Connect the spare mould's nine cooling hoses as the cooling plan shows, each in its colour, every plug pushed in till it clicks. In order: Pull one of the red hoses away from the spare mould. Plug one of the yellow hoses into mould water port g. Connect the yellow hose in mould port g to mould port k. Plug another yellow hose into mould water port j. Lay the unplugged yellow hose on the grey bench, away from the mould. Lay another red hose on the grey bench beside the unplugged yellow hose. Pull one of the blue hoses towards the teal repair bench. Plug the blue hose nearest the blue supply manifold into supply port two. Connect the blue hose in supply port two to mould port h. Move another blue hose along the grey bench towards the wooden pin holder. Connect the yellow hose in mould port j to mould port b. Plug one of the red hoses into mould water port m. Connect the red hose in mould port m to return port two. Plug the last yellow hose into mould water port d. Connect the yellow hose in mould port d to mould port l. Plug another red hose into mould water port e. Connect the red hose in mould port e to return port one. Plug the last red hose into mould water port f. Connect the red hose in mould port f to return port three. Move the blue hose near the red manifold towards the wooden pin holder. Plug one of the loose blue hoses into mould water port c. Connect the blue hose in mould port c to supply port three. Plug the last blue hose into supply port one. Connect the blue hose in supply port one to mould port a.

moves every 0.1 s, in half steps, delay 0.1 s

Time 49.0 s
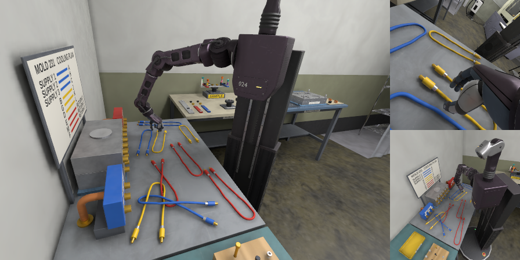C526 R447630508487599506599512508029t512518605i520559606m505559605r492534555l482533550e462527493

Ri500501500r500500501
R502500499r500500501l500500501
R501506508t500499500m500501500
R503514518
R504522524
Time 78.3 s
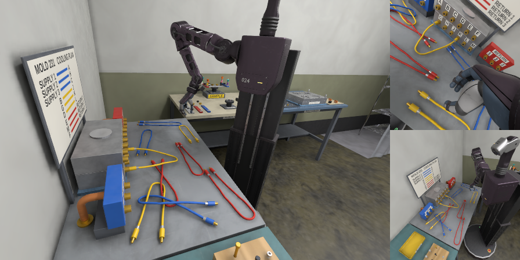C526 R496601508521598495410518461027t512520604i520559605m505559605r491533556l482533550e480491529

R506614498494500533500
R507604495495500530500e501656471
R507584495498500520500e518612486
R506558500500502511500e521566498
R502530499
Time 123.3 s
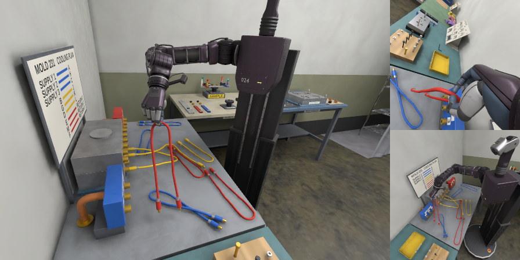C526 R476561383503600499491499400002t514526591i516542592m506538553r491536547l482535543e461520472

R502462499
R503482501
hold
hold
hold
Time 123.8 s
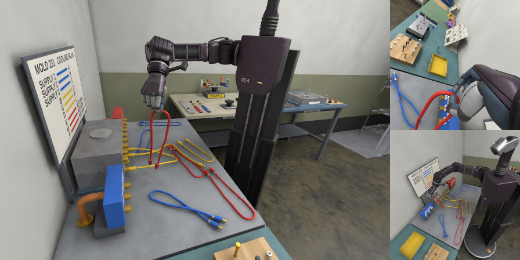C526 R476552383504600500491500400002t514526591i516542592m506538553r491536547l482535543e460516472

hold
hold
hold
R504498500
hold
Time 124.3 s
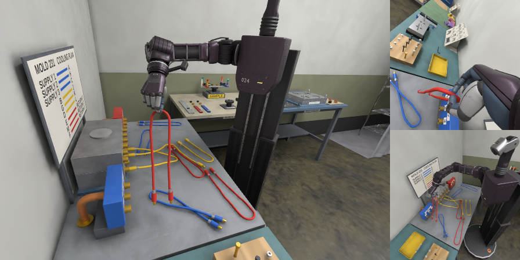C526 R476552383504600500491500400002t514526591i516542592m506538553r491536547l482535543e460516471

hold
hold
hold
hold
hold
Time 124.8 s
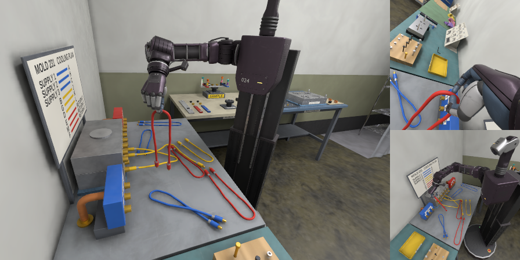C526 R476552383504600500491500400002t514526591i516542592m506538553r491536547l482535543e460516471

hold
hold
hold
hold
hold
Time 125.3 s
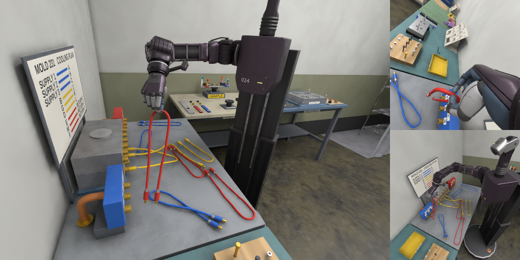C526 R476552383504600500491500400002t514526591i516542592m506538553r491536547l482535543e460516471

hold
hold
hold
hold
hold
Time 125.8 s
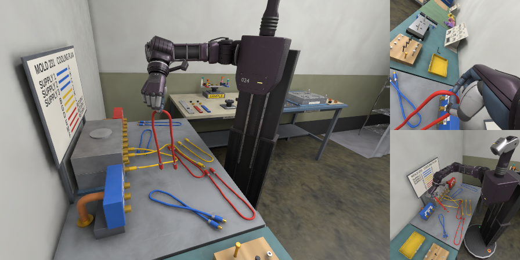C526 R476552383504600500491500400002t514526591i516542592m506538553r491536547l482535543e460516471

hold
hold
hold
hold
hold
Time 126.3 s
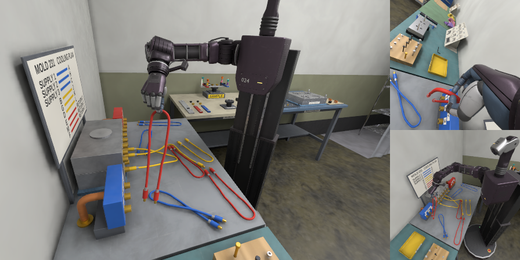C526 R476552383504600500491500400002t514526591i516542592m506538553r491536547l482535543e460516471

hold
hold
hold
hold
hold
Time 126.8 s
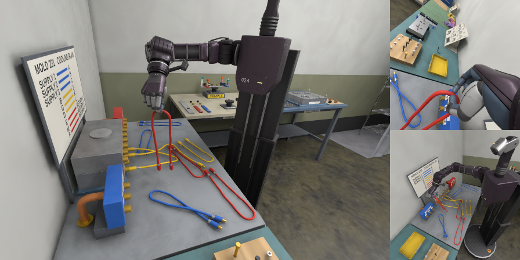C526 R476552383504600500491500400002t514526591i516542592m506538553r491536547l482535543e460516471

hold
hold
hold
hold
hold
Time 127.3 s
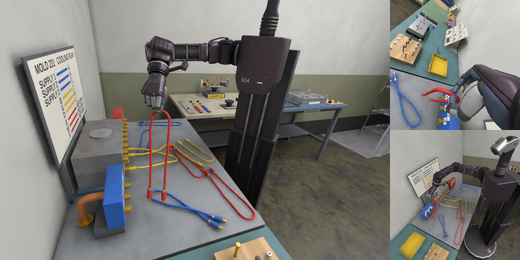C526 R476552383504600500491500400002t514526591i516542592m506538553r491536547l482535543e460516471

hold
hold
hold
hold
hold
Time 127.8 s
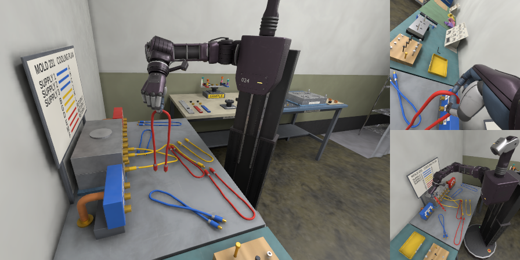C526 R476552383504600500491500400002t514526591i516542592m506538553r491536547l482535543e460516471

hold
hold
hold
hold
hold
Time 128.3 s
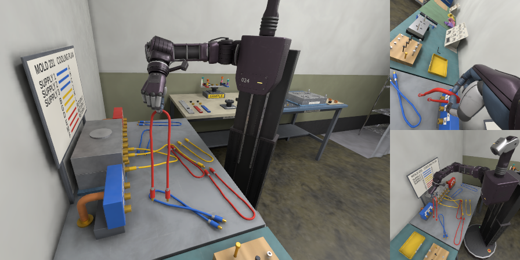C526 R476552383504600500491500400002t514526591i516542592m506538553r491536547l482535543e460516471

hold
hold
hold
hold
hold
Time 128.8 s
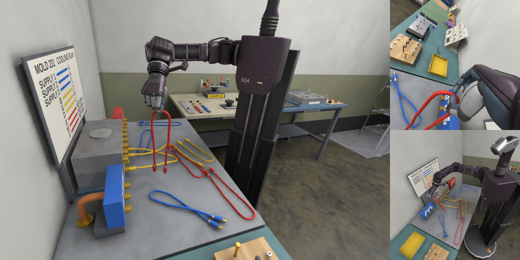C526 R476552383504600500491500400002t514526591i516542592m506538553r491536547l482535543e460516471

hold
hold
hold
hold
hold
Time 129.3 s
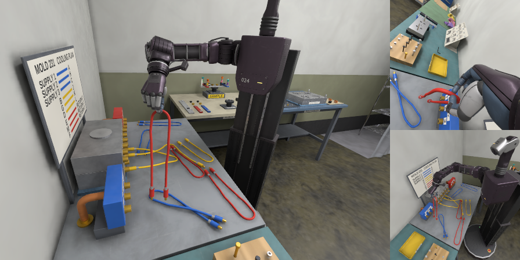C526 R476552383504600500491500400002t514526591i516542592m506538553r491536547l482535543e460516471

hold
hold
hold
hold
hold
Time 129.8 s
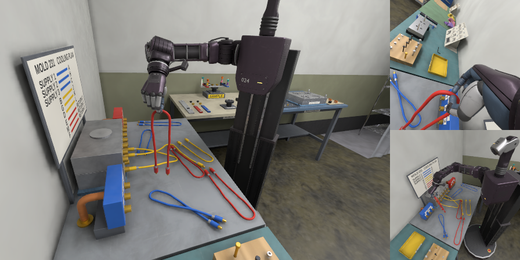C526 R476552383504600500491500400002t514526591i516542592m506538553r491536547l482535543e460516471

hold
hold
hold
hold
hold
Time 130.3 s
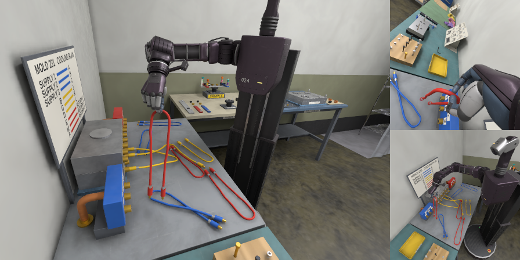C526 R476552383504600500491500400002t514526591i516542592m506538553r491536547l482535543e460516471

hold
hold
hold
hold
hold
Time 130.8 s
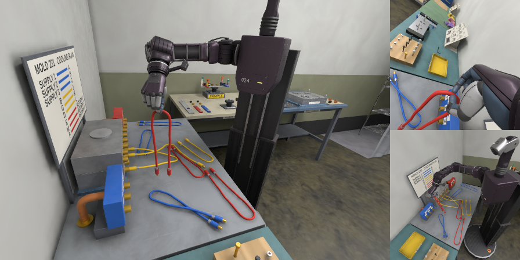C526 R476552383504600500491500400002t514526591i516542592m506538553r491536547l482535543e460516471

hold
hold
hold
hold
hold
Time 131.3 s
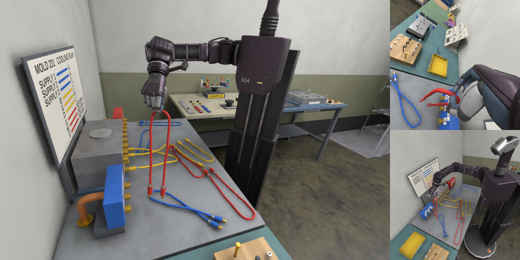C526 R476552383504600500491500400002t514526591i516542592m506538553r491536547l482535543e460516471

hold
hold
hold
hold
hold
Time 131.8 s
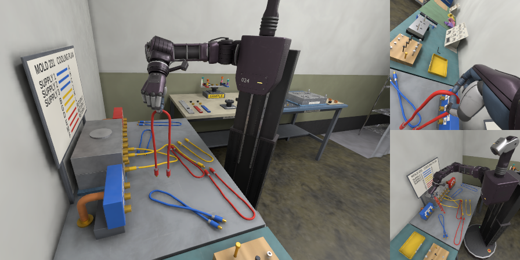C526 R476552383504600500491500400002t514526591i516542592m506538553r491536547l482535543e460516471

hold
hold
hold
hold
hold
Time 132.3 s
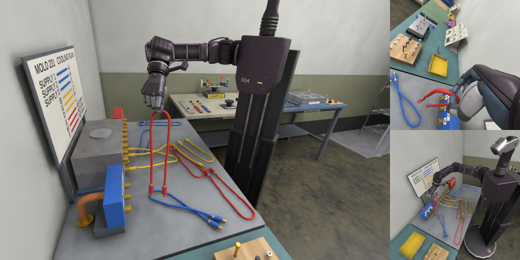C526 R476552383504600500491500400002t514526591i516542592m506538553r491536547l482535543e460516471

hold
hold
hold
hold
hold
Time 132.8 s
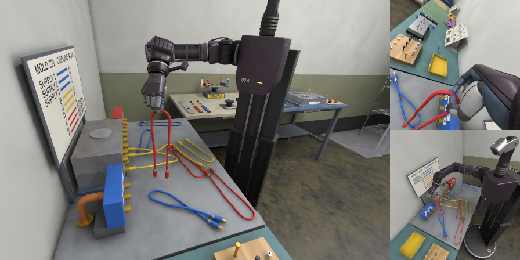C526 R476552383504600500491500400002t514526591i516542592m506538553r491536547l482535543e460516471

hold
hold
hold
hold
hold
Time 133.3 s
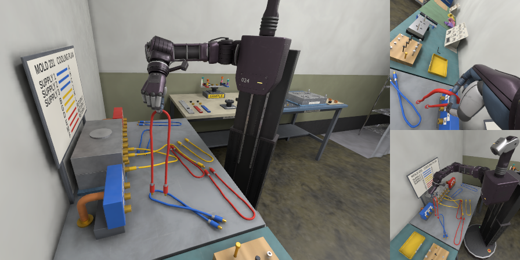C526 R476552383504600500491500400002t514526591i516542592m506538553r491536547l482535543e460516471

hold
hold
hold
hold
hold
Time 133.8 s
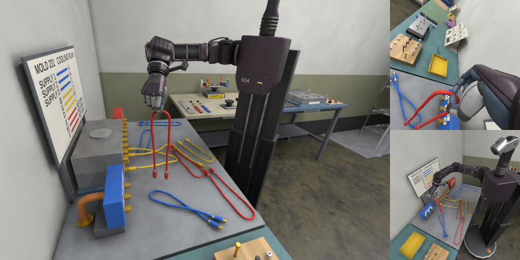C526 R476552383504600500491500400002t514526591i516542592m506538553r491536547l482535543e460516471

hold
hold
hold
hold
hold
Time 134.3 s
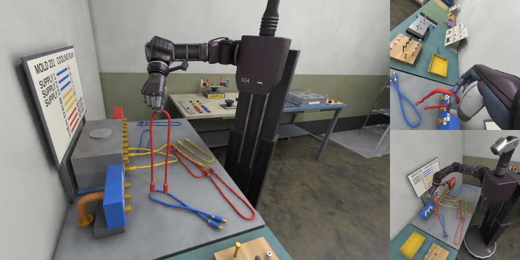C526 R476552383504600500491500400002t514526591i516542592m506538553r491536547l482535543e460516471

hold
hold
hold
hold
hold
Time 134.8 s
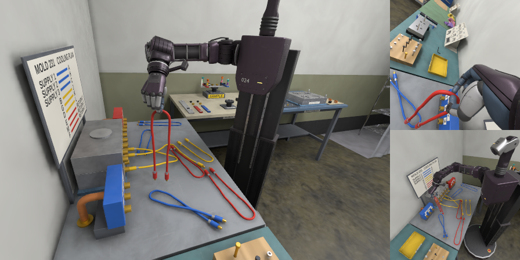C526 R476552383504600500491500400002t514526591i516542592m506538553r491536547l482535543e460516471

hold
hold
hold
hold
hold
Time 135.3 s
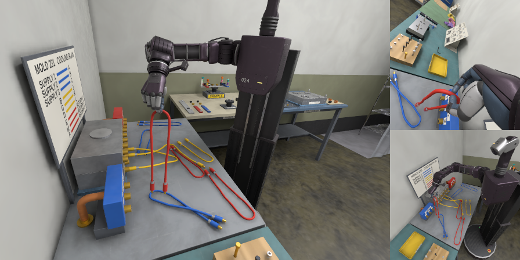C526 R476552383504600500491500400002t514526591i516542592m506538553r491536547l482535543e460516471

hold
hold
hold
hold
hold
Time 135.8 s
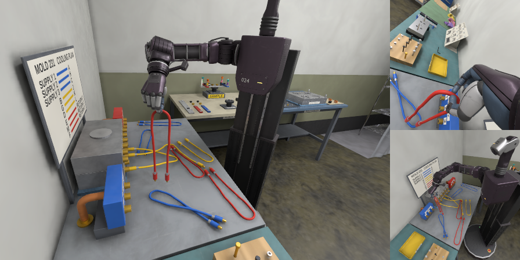C526 R476552383504600500491500400002t514526591i516542592m506538553r491536547l482535543e460516471

hold
hold
hold
hold
hold
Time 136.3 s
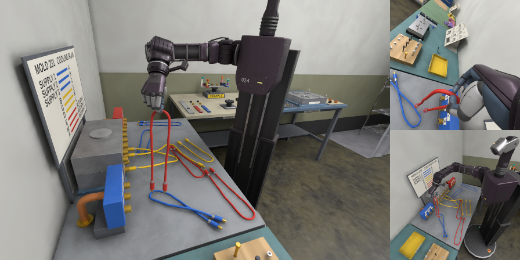C526 R476552383504600500491500400002t514526591i516542592m506538553r491536547l482535543e460516471

hold
hold
hold
hold
hold
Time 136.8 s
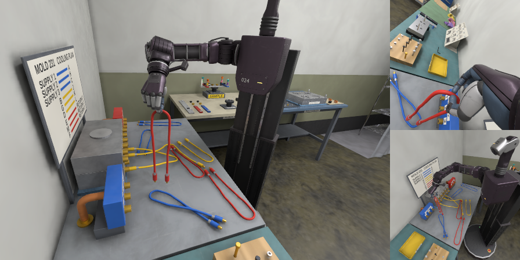C526 R476552383504600500491500400002t514526591i516542592m506538553r491536547l482535543e460516471

hold
hold
hold
hold
hold
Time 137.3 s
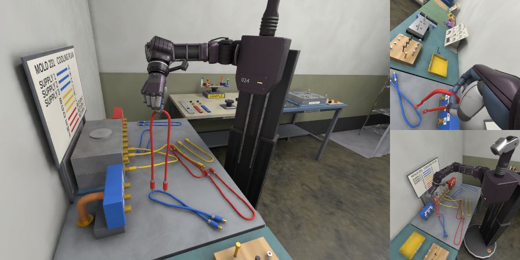C526 R476552383504600500491500400002t514526591i516542592m506538553r491536547l482535543e460516471

hold
hold
hold
hold
hold
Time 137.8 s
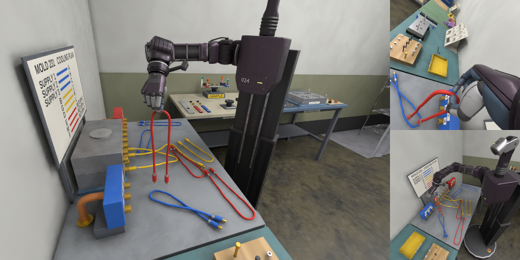C526 R476552383504600500491500400002t514526591i516542592m506538553r491536547l482535543e460516471

hold
hold
hold
hold
hold
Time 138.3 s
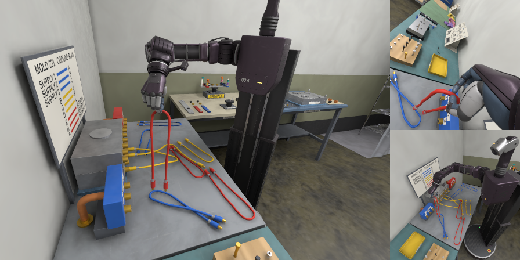C526 R476552383504600500491500400002t514526591i516542592m506538553r491536547l482535543e460516471

hold
hold
hold
hold
hold
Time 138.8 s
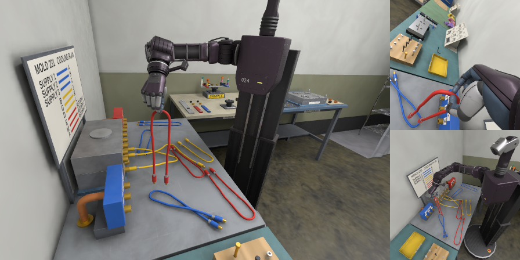C526 R476552383504600500491500400002t514526591i516542592m506538553r491536547l482535543e460516471

hold
hold
hold
hold
hold
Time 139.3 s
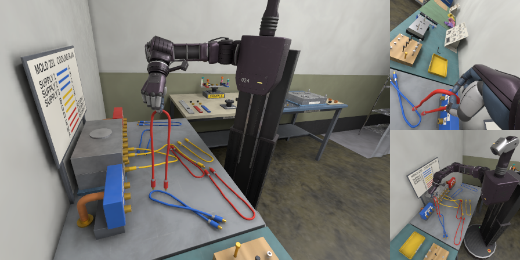C526 R476552383504600500491500400002t514526591i516542592m506538553r491536547l482535543e460516471

hold
R503494503498500501500
R504488509
R505480517494500500500
R505472528492498501500
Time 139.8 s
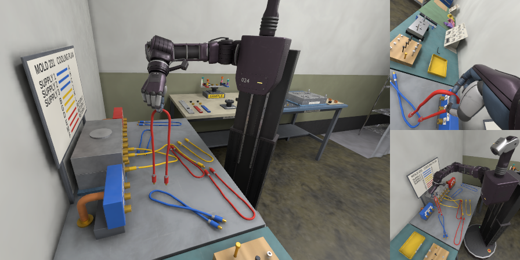C526 R476551384503600499491499400002t514526591i516542592m506538553r491536547l482535543e460516472

R504466540489498500500
R503464553486498502500
R504464566483498501500
R502464577483498501500
R501462591483496501500
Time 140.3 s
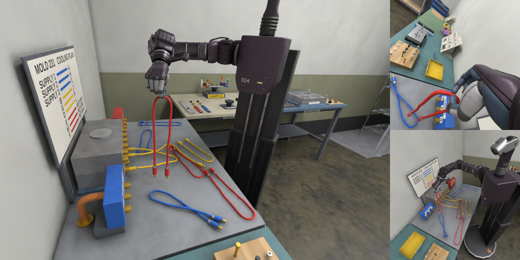C526 R476543395502599487492487401002t514526591i516542592m506538553r491536547l482535543e460514488

R498464600487496501500
R494468611491496499500
R491472614497494499500
R488480618506494498500
R485486619513494495500
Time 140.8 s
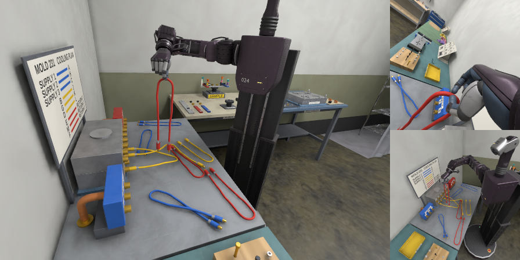C526 R474535422502597477496477403002t514526591i516542592m506538553r491536547l482535543e471509520

R481492621520494492500e566492576
R479496621528494488500e556500557
R478500620537494485500e542492539
R479500617542494482500e532470524
R484500606544496482500e528448516
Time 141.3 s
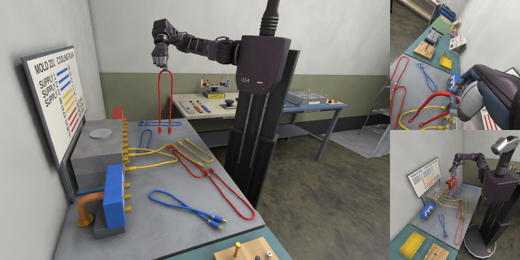C526 R470533455511599496499496400002t514526591i516542592m506538553r491536547l482535543e487506539

R489500598544498480500e527430508
R493502598543500478500e533398497
R498502605544502475500e542368480
R506502612548506476500e539358458
R510500613546508476500e530376442
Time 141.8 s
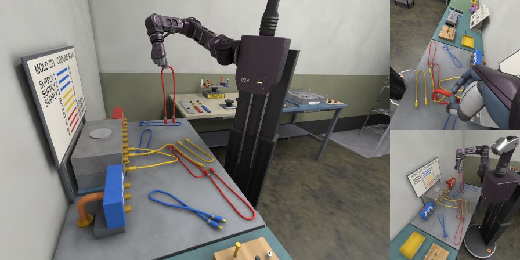C526 R468533485529590533503533406002t514526591i516542592m506538553r491536547l482535543e497483541

R512502616541508479500e520402440
R514506618537508480500e511432448
R518512616532508484500e501454456
R520518611526506489500e498472468
R520524600519504494500e498494490
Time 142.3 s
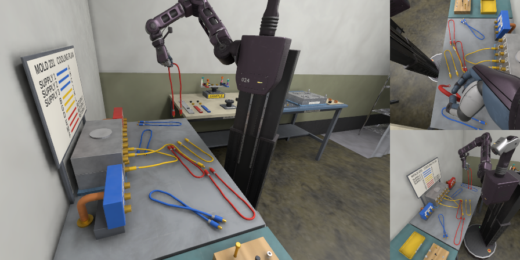C526 R472534517548566558506563423002t514526591i516542592m506538553r491536547l482535543e502459527

R518530590514500498500e497510508
R515538578507496501500e492512506
R512546564502492504500i503488492e489516509
R508552551496490506500e494524522
R507556538490488508500e500530530
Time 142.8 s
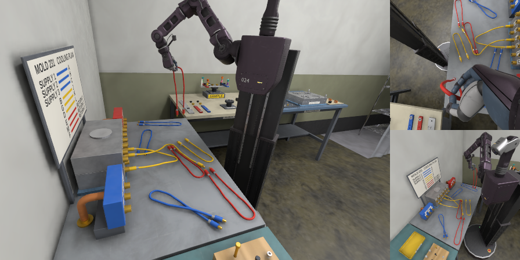C526 R476543541549559564507570429002t514526591i516542592m506538553r491536547l482535543e502459526

R509562522489488509500i503488491e505536537
R510566504488488512500e510538539
R516566487485490511500e508534534
R522564474482490510500e504528524
R527562461482492510500
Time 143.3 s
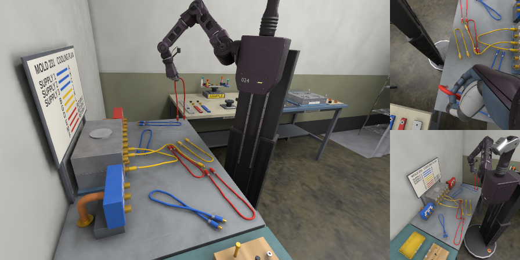C526 R478560546537570561509563423002t514526591i516542592m506538553r491536547l482535543e503468535

R532560452483494507500
R539560443484496504500
R543562437484496504500
R546564429484498502500
R552564422486500502500
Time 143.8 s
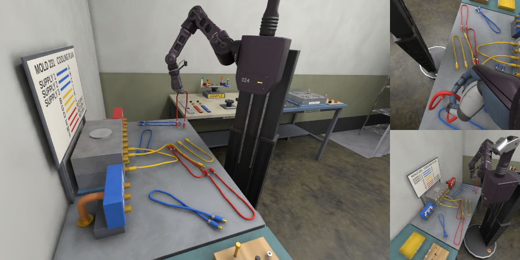C526 R487577533529580552510551415002t514526591i516542592m506538553r491536547l482535543e502474539

R555566419489500500500
R556570416491498499500
R548562428492498501500
R533546449493500503500e442538466
R521530467
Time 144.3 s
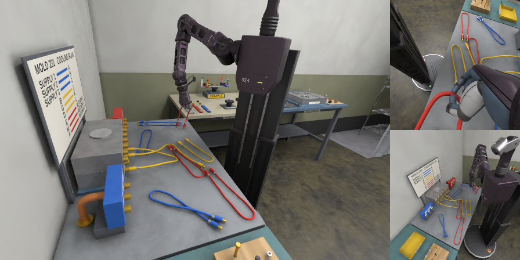C526 R500595513529585544511543410002t514526591i516542592m506538553r491536547l482535543e487485534

R518526475
R516526476497498503500
R518524475496498502500e479532485
R523528471496500502500e499542513
R527542465495500504500e510566530
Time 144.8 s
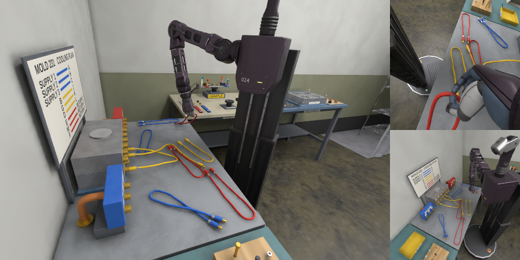C526 R504602506527587541511540409002t514526591i516542592m506538553r491536547l482535543e478492527

R531556459492498508500e502580521
R530562457493496509500
R526558459493496509500
R523556462491496510500
R523554467491496510500
